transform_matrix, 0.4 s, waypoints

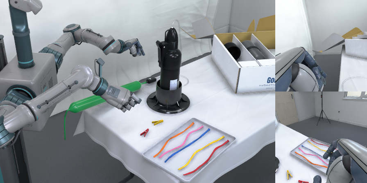R 492 -126 204, 21 58 -79, 94 -35 0, 23, tips 17 19 106, 17 78 106, 6 37 87, -9 32 79, -18 32 70. L 476 397 147, 60 22 -77, -13 -92 -36, 0, tips 21 -45 80, 18 -49 119, 6 -37 87, -8 -32 78, -20 -33 72. Camera 693 -1348 1007, -12 85 -52, 99 14 1
right matrix: 0.280 0.936 0.215 0.492 0.734 -0.353 0.580 -0.126 0.619 -0.005 -0.786 0.204; gripper: 0.023; thumb: 0.017 0.019 0.106; index: 0.017 0.078 0.106; middle: 0.006 0.037 0.087; ring: -0.009 0.032 0.079; little: -0.018 0.032 0.070
left matrix: 0.789 -0.127 0.601 0.476 -0.317 -0.922 0.221 0.397 0.527 -0.365 -0.768 0.147; gripper: 0.000; thumb: 0.021 -0.045 0.080; index: 0.018 -0.049 0.119; middle: 0.006 -0.037 0.087; ring: -0.008 -0.032 0.078; little: -0.020 -0.033 0.072

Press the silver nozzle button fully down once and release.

right matrix: 0.277 0.937 0.213 0.492 0.738 -0.349 0.577 -0.126 0.615 -0.003 -0.788 0.204; gripper: 0.024; thumb: 0.016 0.018 0.106; index: 0.017 0.078 0.105; ring: -0.009 0.031 0.078; little: -0.018 0.033 0.071
left matrix: 0.787 -0.127 0.604 0.466 -0.318 -0.922 0.220 0.406 0.529 -0.365 -0.766 0.167; thumb: 0.022 -0.046 0.081; ring: -0.008 -0.031 0.078; little: -0.020 -0.032 0.071
